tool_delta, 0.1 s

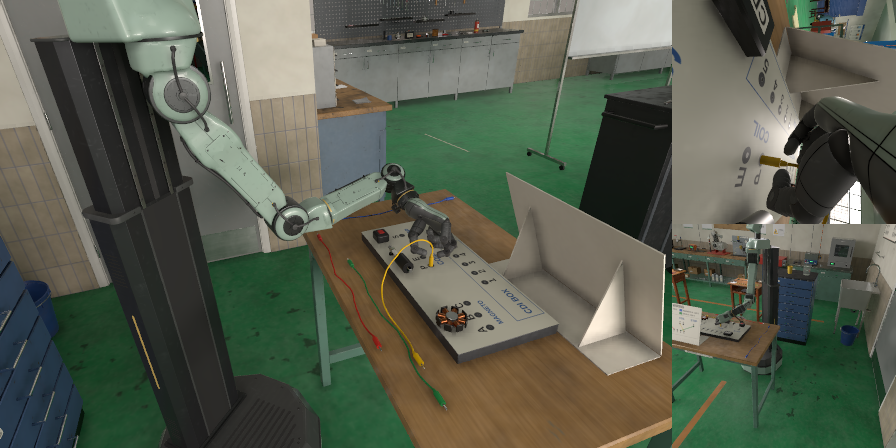R 232 638 957, -14 65 -75, 98 -2 -20, 11, tips 22 35 129, 23 78 130, 8 52 89, -14 48 80. Base. Camera 700, -2 48 88, 100 5 0

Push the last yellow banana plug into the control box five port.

R498500464500501500500t500500500i500500500m500500500r500500500 B500500500
